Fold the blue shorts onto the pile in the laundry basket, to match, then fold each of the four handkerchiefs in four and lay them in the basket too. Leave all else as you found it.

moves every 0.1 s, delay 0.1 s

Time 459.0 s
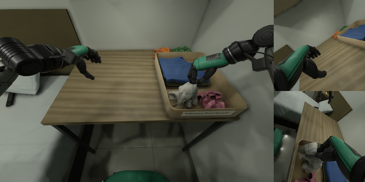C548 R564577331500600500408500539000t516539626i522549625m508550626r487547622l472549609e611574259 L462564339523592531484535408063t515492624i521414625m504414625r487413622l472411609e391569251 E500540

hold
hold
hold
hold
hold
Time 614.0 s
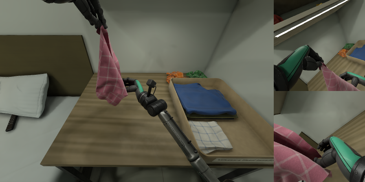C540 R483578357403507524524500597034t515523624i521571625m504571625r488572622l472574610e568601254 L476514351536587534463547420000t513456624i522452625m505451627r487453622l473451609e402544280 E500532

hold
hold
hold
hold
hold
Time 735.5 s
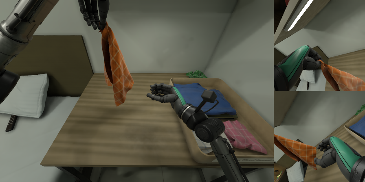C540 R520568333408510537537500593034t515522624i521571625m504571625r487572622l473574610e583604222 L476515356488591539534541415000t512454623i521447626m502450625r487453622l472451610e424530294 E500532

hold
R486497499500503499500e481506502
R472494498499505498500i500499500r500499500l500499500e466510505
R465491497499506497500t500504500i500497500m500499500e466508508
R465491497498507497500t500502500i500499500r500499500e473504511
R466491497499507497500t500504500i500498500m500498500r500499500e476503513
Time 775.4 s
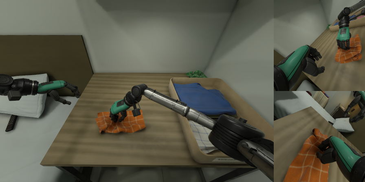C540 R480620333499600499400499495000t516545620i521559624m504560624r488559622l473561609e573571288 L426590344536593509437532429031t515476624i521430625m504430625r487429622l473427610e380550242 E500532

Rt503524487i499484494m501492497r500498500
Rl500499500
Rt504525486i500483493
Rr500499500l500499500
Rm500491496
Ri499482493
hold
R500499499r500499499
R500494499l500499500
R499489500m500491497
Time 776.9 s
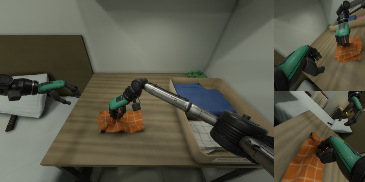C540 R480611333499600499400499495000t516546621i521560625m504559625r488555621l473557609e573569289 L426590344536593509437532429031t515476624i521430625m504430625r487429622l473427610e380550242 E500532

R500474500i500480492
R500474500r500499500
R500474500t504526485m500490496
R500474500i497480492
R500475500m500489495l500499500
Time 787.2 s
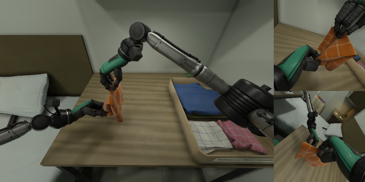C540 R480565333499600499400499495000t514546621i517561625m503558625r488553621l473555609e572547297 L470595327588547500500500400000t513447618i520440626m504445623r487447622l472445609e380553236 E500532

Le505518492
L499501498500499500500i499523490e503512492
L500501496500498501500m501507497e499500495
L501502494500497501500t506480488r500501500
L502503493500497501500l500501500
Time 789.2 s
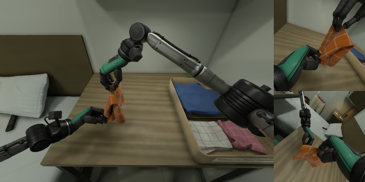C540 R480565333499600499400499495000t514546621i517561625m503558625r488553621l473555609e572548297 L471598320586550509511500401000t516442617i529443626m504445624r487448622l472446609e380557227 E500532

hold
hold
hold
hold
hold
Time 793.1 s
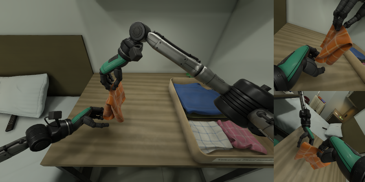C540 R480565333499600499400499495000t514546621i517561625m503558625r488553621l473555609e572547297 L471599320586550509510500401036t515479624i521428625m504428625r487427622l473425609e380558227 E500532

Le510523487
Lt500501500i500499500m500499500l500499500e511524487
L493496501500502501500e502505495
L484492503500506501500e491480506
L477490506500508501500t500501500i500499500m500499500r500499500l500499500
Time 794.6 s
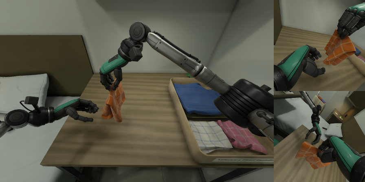C540 R480565333499600499400499495000t514546621i517561625m503558625r488553621l473555609e572547297 L456592323585553495493500400041t515481624i521425625m504425625r487425622l473422609e382563223 E500532

hold
hold
hold
hold
hold
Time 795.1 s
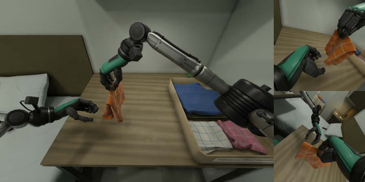C540 R480565333499600499400499495000t514546621i517561625m503558625r488553621l473555609e572547297 L457592323585553495493500400041t515481624i521425625m504425625r487425622l473422609e382563223 E500532

hold
hold
hold
L510499501500500499500
L520499503500499499500
L524498504500498499500
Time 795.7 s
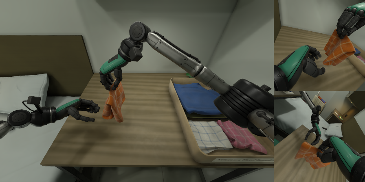C540 R480565333499600499400499495000t514546621i517561625m503558625r488553621l473555609e572547297 L459592324585552495494500400041t515481624i521425625m504425625r487425622l473422609e383563224 E500532

L524498503500498498500e499498513
L524499503500498498500
L522500503
L514499502500499499500
L505499500
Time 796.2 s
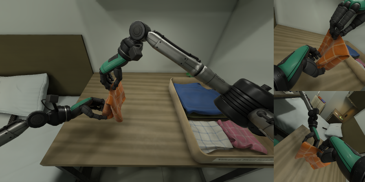C540 R480565333499600499400499495000t514546621i517561625m503558625r488553621l473555609e572547297 L471591325586550497496500400041t515481624i521425625m504425625r487425622l473422609e383564230 E500532

hold
Lt500497500i500503500m500503500r500503500l500503500
Lt500495500i500502500m500501500
Lt501488498i500506499m500503499
Lt500497500i500502500m500501500
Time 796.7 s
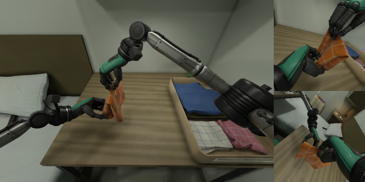C540 R480565333499600499400499495000t514546621i517561625m503558625r488553621l473555609e572547297 L472591325587550497497500400036t515478624i521427625m504426625r487427622l473425609e383564231 E500532

Lt501492498i500505499m500504499r500506500l500506500
L500500499t499502501i500502501m500504501r500503500l500504500
Lt500494499i500503500m500502500r500505500l500505500
L500500500t501487497i500507499m500503499r500503500l500503500
Lt502478493i499512497m501506498r500504500l500504500
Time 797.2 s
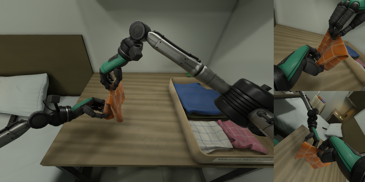C540 R480565333499600499400499495000t514546621i517561625m503558625r488553621l473555609e572547297 L472591325587550497497500400024t515471623i521432625m504431625r487432622l473430609e383564231 E500532

L500500500t502478492i499513496m501507498r500503500l500504500
Lt502482492i499511496m500507498r500503500l500504500
L500500499t502484493i500511496m500507498r500504500l500504500
Lt502484492i500512496
Lt502482491i500514495m500505499r500503500l500503500
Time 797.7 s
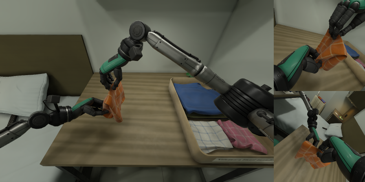C540 R480565333499600499400499495000t514546621i517561625m503558625r488553621l473555609e572547297 L472592325587550497497500400000t517453619i521440623m504439622r487438622l473436609e383564231 E500532

L500501500t502481490i499516495m500505499r500503500l500503500
L500504499m500505499r500503500
L500507498t502483491m500505499r500503500l500503500
L501508497t502485493i500515495r500503500l500503500
L501508497t501488495i500513496m500503500
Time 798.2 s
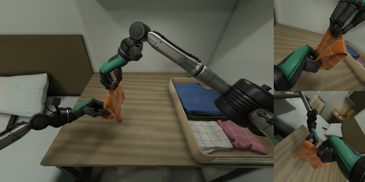C540 R480565333499600499400499495000t514546621i517561625m503558625r488553621l473555609e572547297 L472594325587550497497500400000t516453619i520440625m504442623r487442622l473440609e383565230 E500532

L500508497t501491497i500511497r500502500
L500509497t500494498i500510497m500502500l500501500
L500510497t500497500i500508498r500502500l500502500
L500510496t499501501i500507499m500501500
L500512496t498503501i500505499
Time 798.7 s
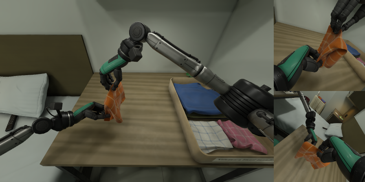C540 R480565333499600499400499495000t515547621i517561626m504558625r488553621l473555609e572548297 L472597324587550498497501400000t518454621i521440625m504441625r487445622l473443609e384566229 E500532

L500513497t497503501r500501500l500501500
L499512498t498503501r500501500
L499511498i500501500m500499501
L499511498t499502501
L498510499
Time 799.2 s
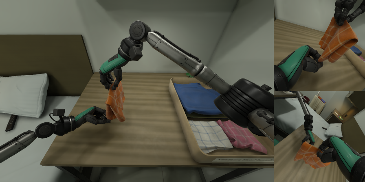C540 R480565333499600499400499495000t515547621i517561626m504558625r488553621l473555609e572547297 L472604322587550497497500400001t516459623i521443625m504442625r487446622l473444609e385569228 E500532

L491504502501503503500t499504501i500499500m500499500r500498500l499498500
L484498504503506505500t500505501i500498500r500496500l499496500
L479495505503508506500t500510501i500493500m500494500r500489500l500493500
L479495505503508506500t500505500i500497500m500499500r500494500
L479494506503508506500t500508500i500493500m500494500r500492500l500492500
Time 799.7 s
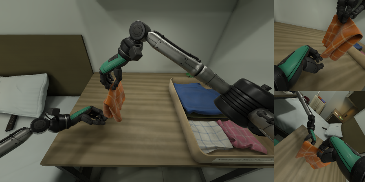C540 R480565333499600499400499495000t515547621i517561626m504558625r488553621l473555609e572547297 L464605324582556492488503401012t515466625i521439625m504438625r487440622l472439609e386570227 E500532

L479494506504508506500t500502500i500498500m500499500r500498500l500496500
L479491506506509507500t500506500i500494500m500494500r500494500l500493500
L479489508509509507500t500502500i500498500m500498500r500498500l500497500
L479488509511510508500t500504500i500496500m500496500r500496500l500496500
L480488509511510508500
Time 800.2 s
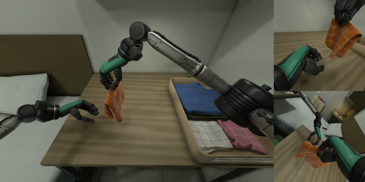C540 R480565333499600499400499495000t515547621i517561626m504558625r488553621l473555609e572547297 L453601327573567487472512405024t515472624i521434625m504434625r487433622l473431609e385569230 E500532

L479487509511510508500t500503500i500497500m500497500r500497500l500497500
L479487508511510508500
L479487508511510508500t500502500
L481488508510509508500
L488493505506506505500
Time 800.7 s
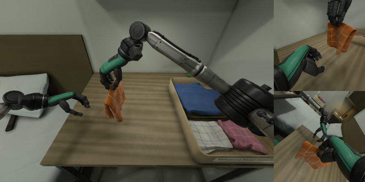C540 R480565333499600499400499495000t515547621i517561626m504558625r488553621l473555609e572547297 L441595332560580490452525416030t515476624i521431625m504430625r487430622l473428609e386568234 E500532

L496498501502502502500
L500500500
hold
hold
hold
R515501494500501500500
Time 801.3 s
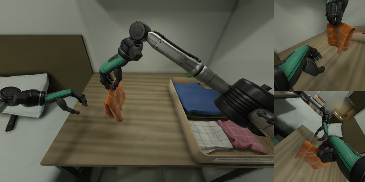C540 R480565333499600499400499495000t515547621i517561626m504558625r488553621l473555609e572547297 L439594333557582491449526418030t515476624i521430625m504430625r487430622l473428609e386568236 E500532

R530503488
R538504486500502500500
R538504486
R537504486500502499500
R536504486e535503483
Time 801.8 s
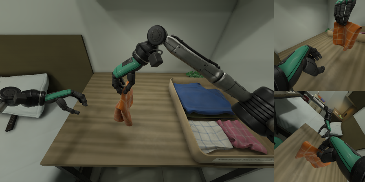C540 R494566328499600500400499497000t515547621i517561626m504558625r488553621l473555609e585551292 L439593333557582491449526418030t515476624i521430625m504430625r487430622l473428609e386568236 E500532

R537504486499502499500
R537504487
R534505489
R531506491
R529507492499501500500
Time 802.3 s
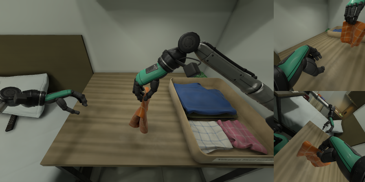C540 R513569321500600500400500500000t515547621i517561626m504558625r488553621l473555609e602553282 L439594333557582491449526418030t515476624i521430625m504430625r487430622l473428609e386568236 E500532

R529507493
R530507493
R530507493500500499500
R529507493
R529507493500501500500
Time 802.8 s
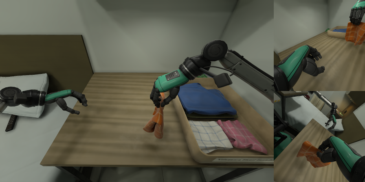C540 R529573318500600500400500501000t515547621i517561626m504558625r488553621l473555609e614554271 L439594333557582491449526418030t515476624i521430625m504430625r487430622l473428609e386568236 E500532

R532508495
R534509497
R535509498e516489476
R535510498
R536509499
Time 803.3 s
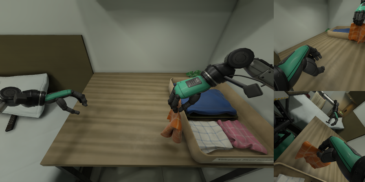C540 R546577315499600500400499502000t515547621i517561626m504558625r488553621l473555609e624551258 L439594333557582491449526418030t515476624i521430625m504430625r487430622l473428609e386568236 E500532

R535510499
R531512499
R527515499
R526517500500500499500
R526517500
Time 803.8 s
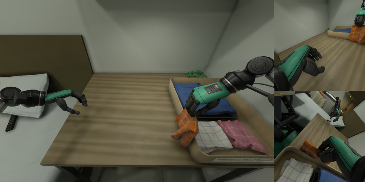C540 R563584315499600500400499502000t515547621i517561626m504558625r488553621l473555609e630546247 L439594333557582491449526418030t515476624i521430625m504430625r487430622l473428609e386568236 E500532

R526517499
R525517499
R523517499
R521517500
R520517500
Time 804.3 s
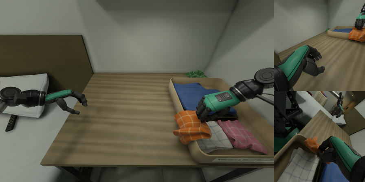C540 R577593315499600500400499502000t515547621i517561626m504558625r488553621l473555609e632543241 L439594333557582491449526418030t515476624i521430625m504430625r487430622l473428609e386568236 E500532

R520518500
R520518500500500499500
R519517499
R517515499
R515513499
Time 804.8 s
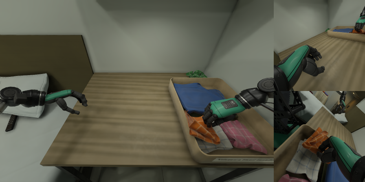C540 R587603315500600500400500502000t515547621i517561626m504558625r488553621l473555609e632543239 L439594333557582491449526418030t515476624i521430625m504430625r487430622l473428609e386568236 E500532

R515512500
R515512500
R514512500
R513511500
R508507500
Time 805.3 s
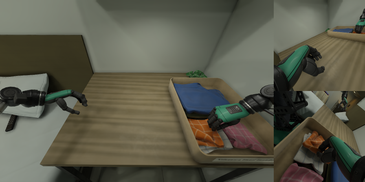C540 R595610315500600500400500502000t515547621i517561626m504558625r488553621l473555609e632544238 L439594333557582491449526418030t515476624i521430625m504430625r487430622l473428609e386568236 E500532

hold
hold
hold
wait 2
R504500500
R507500499
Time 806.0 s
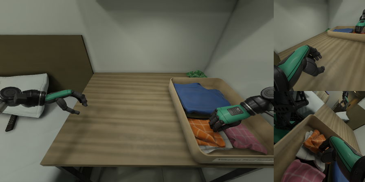C540 R597612315500600500400500502000t515547621i517561626m504558625r488553621l473555609e632544238 L439594333557582491449526418030t515476624i521430625m504430625r487430622l473428609e386568236 E500532

R509501499
R508501500
R506500500t504519491i503481494m501492497r500501500
R504500500t501501499i503491497m501498498r500505500l499504500
R503500500t500488503i503498500m500501500r500507500l500506500
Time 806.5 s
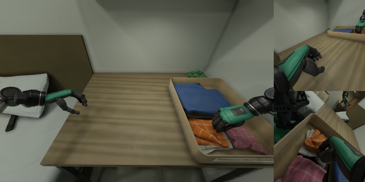C540 R601612315500600500400500502000t515547621i518561626m504558625r488553621l473555609e632544238 L439594333557582491449526418030t515476624i521430625m504430625r487430622l473428609e386568236 E500532

R503500500t499488503r500505500
R503499500t499483503i500504500m500505501r500506500l500507500
R503499500t499493501i500503500m500503500r500502500l500503500
R503499500t500493500i500506500m500506500r500506500l500506500
R503499500
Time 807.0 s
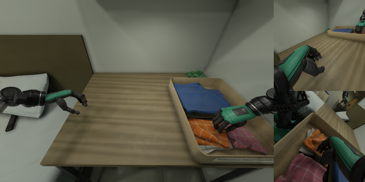C540 R602612315500600500400500502016t515530625i521561625m504562625r488562621l473564609e632544238 L439594333557582491449526418030t515476624i521430625m504430625r487430622l473428609e386568236 E500532

R504496500t500498500
R504492500
R504490500
R503491499
R503491499
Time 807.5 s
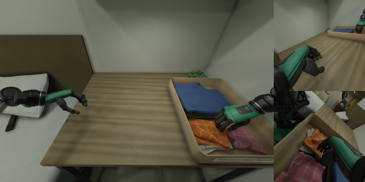C540 R604609315500600500400500502023t515528625i521565625m504566625r488566621l473568609e632543238 L439594333557582491449526418030t515476624i521430625m504430625r487430622l473428609e386568236 E500532

R503489500t500499500i500501500m500501500r500501500l500501500
R501481501
R498472502t500498500i500502500m500502500r500502500l500502500
R496467502
R496470501
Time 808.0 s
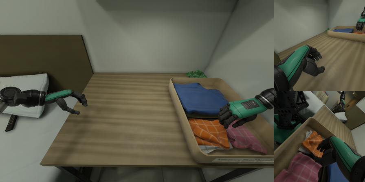C540 R605601316500600500400500502024t515527625i521566626m504567625r488567621l473569609e633540237 L439594333557582491449526418030t515476624i521430625m504430625r487430622l473428609e386568236 E500532

R498481501
R499493500
hold
hold
R498500503500507500500t500501500i500499500m500499500r500499500l499499500
